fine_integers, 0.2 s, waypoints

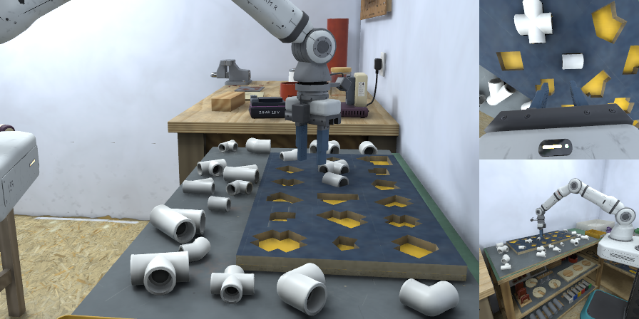R 718 125 96, 1 0 -100, 52 -86 0, 42. Base. Camera 404 -880 349, 16 96 -24, 99 -16 -1
71814,12516,9602,-30246,-8426,-127,4192,0,0,0

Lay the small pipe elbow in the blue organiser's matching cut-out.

66044,13533,9674,-29773,-10018,-14,4192,-1,0,0
